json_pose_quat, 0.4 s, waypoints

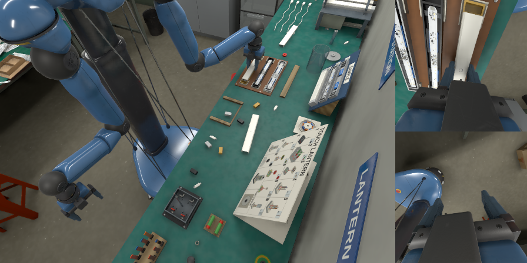R 166 -484 68, 1 -5 -100, 0 -100 5, 94. L 282 538 33, 0 0 -100, -99 -14 0, 32. Base. Camera 727 -350 908, -41 37 -83, 78 61 -12
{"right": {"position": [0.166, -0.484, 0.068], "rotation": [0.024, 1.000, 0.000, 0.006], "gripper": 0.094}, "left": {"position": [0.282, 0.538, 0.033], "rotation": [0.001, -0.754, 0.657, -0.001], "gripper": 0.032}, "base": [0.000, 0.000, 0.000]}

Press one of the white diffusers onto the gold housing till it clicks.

{"right": {"position": [0.167, -0.483, 0.068]}, "left": {"position": [0.281, 0.536, 0.018], "rotation": [0.002, -0.756, 0.655, 0.001], "gripper": 0.022}}
